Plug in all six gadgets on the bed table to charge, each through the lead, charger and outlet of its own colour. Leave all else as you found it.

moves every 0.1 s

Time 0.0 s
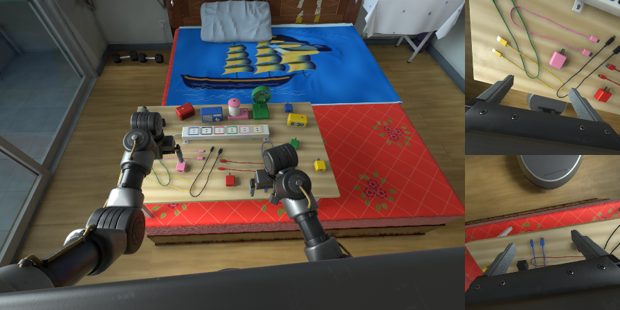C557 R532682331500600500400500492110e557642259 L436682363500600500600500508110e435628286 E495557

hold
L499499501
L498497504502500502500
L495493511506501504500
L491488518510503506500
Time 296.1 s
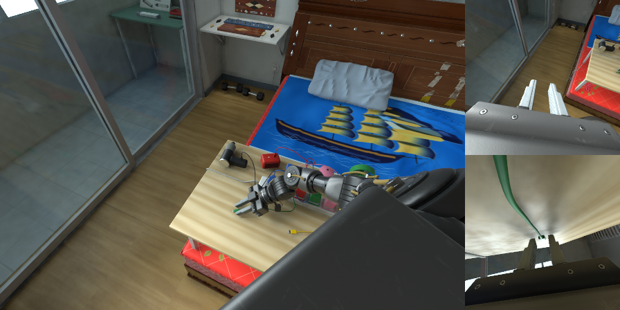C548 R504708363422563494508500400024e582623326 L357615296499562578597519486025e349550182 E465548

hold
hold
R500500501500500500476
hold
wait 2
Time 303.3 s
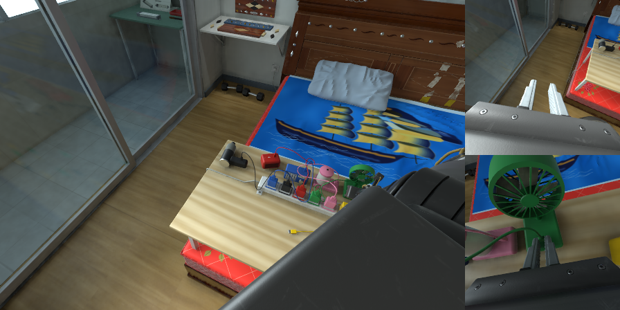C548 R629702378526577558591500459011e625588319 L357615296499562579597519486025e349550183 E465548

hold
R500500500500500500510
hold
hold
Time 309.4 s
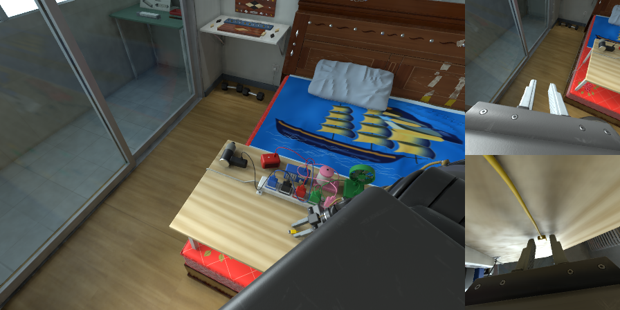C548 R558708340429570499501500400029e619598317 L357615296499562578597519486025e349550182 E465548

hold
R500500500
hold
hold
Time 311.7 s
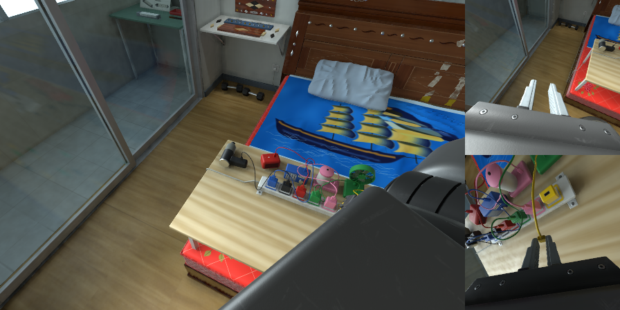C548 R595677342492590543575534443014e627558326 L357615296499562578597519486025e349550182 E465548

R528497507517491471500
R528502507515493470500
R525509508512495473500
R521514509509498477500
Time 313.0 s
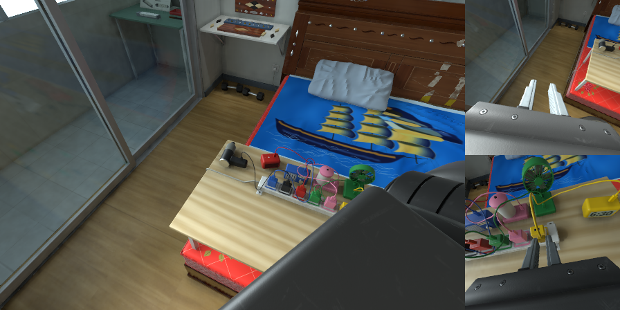C548 R609683347530571564590500457014e629584312 L357615296499562578597519486025e349550182 E465548

R500501510
R501502516
R502504519
R503504519
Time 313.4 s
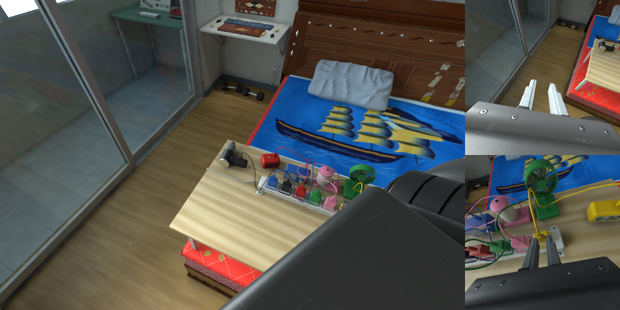C548 R610684354530571564590500457014e629582315 L357615296499562578597519486025e349550182 E465548

R502504515
R501503510
R500503506
R500504503
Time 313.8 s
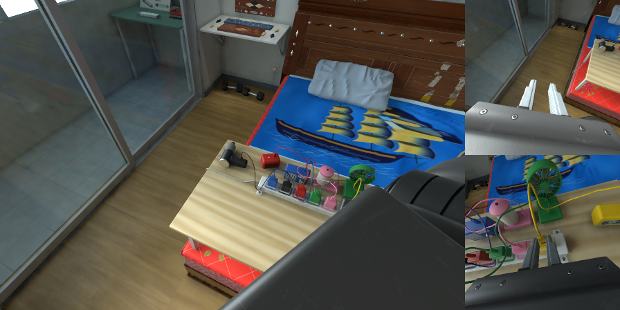C548 R611685357530571564590500457014e628581316 L357615296499562578597519486025e349550182 E465548

R500506500e498504501
R500507499
R500506500
R500505500
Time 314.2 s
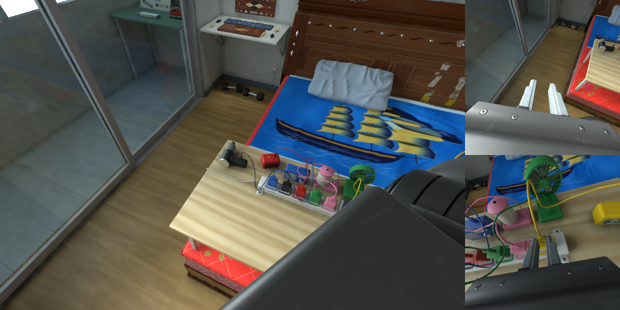C548 R611687358530570564590500457014e628583317 L357615296499562579597519486025e349550183 E465548

hold
hold
hold
R500505500
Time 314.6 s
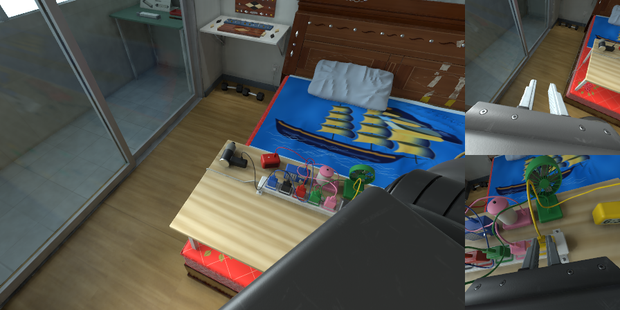C548 R611687358530570564590500457014e628583316 L357615296499562579597519486025e349550183 E465548

R500507500
R500508500
R500509500
hold
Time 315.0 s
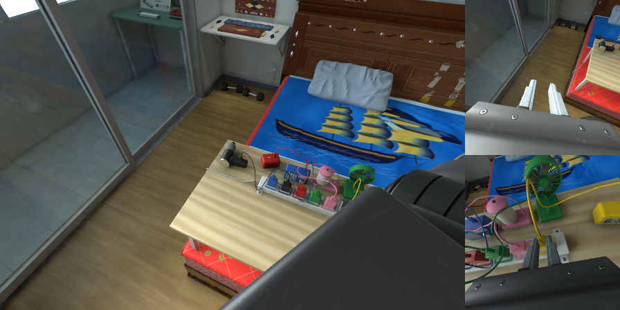C548 R611688358531570565590500457014e628584316 L357615296499562579597519486025e349550183 E465548

R500508501
hold
hold
R500502500
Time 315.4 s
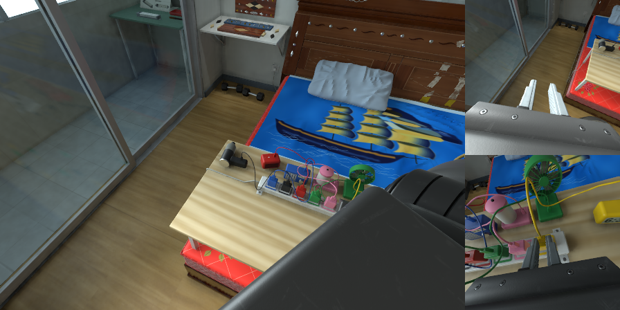C548 R611689358531570564590500457014e628585316 L357615296499562579597519486025e349550183 E465548

R500500500
R500499501
R500499501500500500511
R500499500500500500500
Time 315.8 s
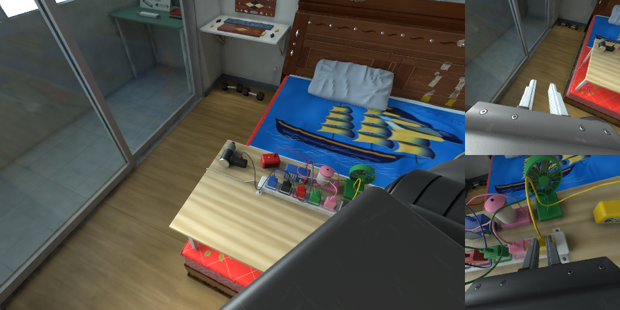C548 R610689357530571564590500457014e627584316 L357615296499562578597519486025e349550182 E465548

hold
hold
R499500500
R499498498
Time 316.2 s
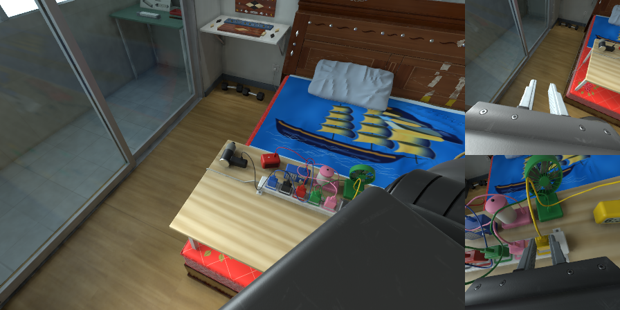C548 R610688357530571564590500457025e628583316 L357615296499562578597519486025e349550182 E465548

R498494495
R497488491
R495483489
R495478488
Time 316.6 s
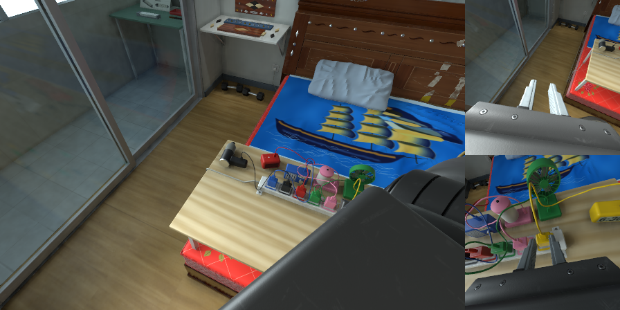C548 R609683354530571564590500457025e628581316 L357615296499562578597519486025e349550182 E465548

R494476489
R496480491
R498486493
R499493497
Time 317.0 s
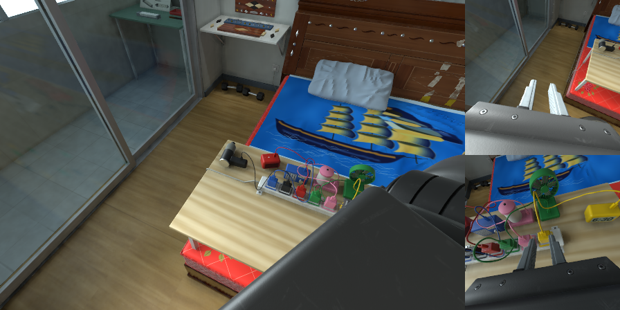C548 R607676350530571564590500457025e629578317 L357615296499562579597519486025e349550182 E465548

hold
R500500500
hold
hold
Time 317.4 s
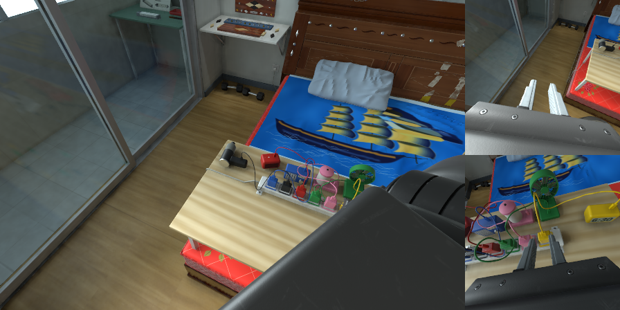C548 R607676350530571564590500457025e629578317 L357615296499562578597519486025e349550182 E465548

R500494498498497500540
R501486497495493500540
R502473494492487501540
R502464491488483502540
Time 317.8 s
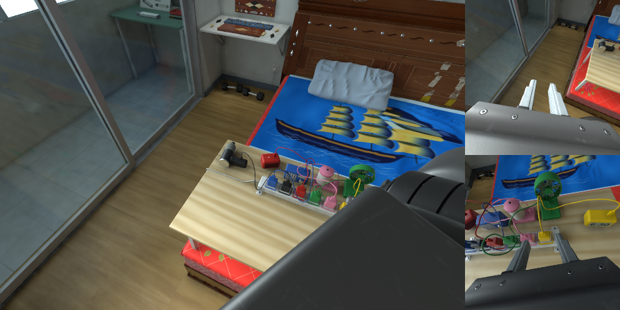C548 R608669349522576561595498469058e629568321 L357615296499562578597519486025e349550182 E465548

R502457488486480502540
R502456487486479502540
R502460488488480503530
R502466490491483503500
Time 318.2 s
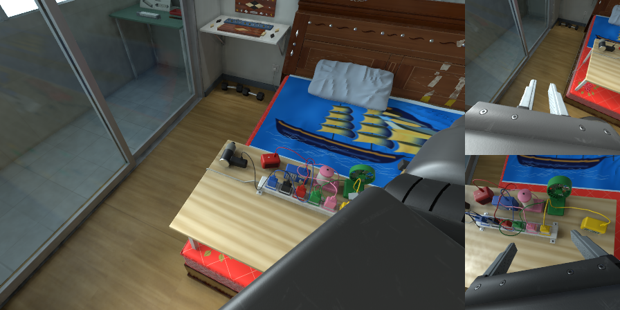C548 R609652344504586551600498496110e621539334 L357615296499562579597519486025e349550182 E465548

R502476493494487502500
R501484496496492502500
R501493498498496501500
hold
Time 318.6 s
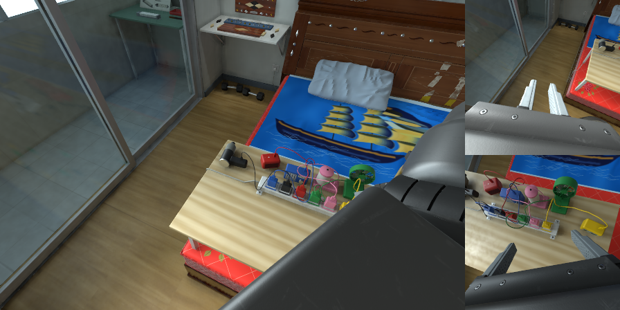C548 R609647342497588547600500506110e615530338 L357615296499562578597519486025e349550182 E465548

hold
hold
hold
hold
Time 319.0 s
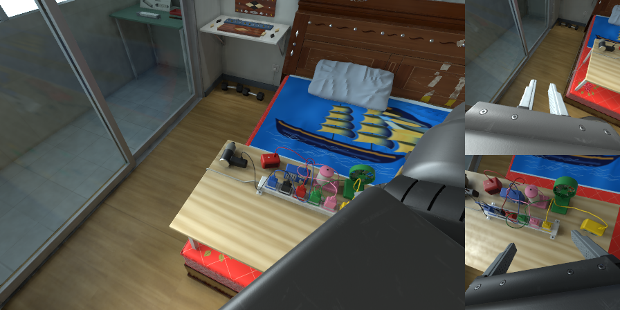C548 R609647343497588547600500506110e615530338 L357615296499562578597519486025e349550182 E465548

hold
hold
hold
hold
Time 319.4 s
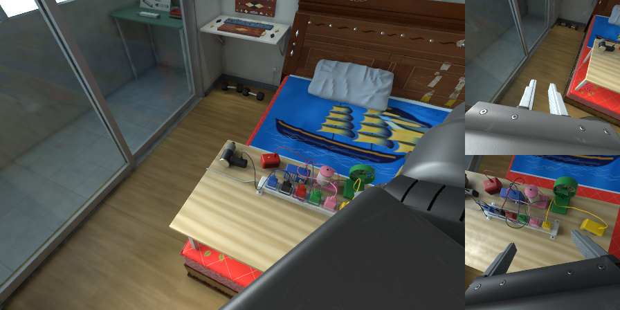C548 R609647343497588547600500506110e615530337 L357615296499562578597519486025e349550182 E465548

done
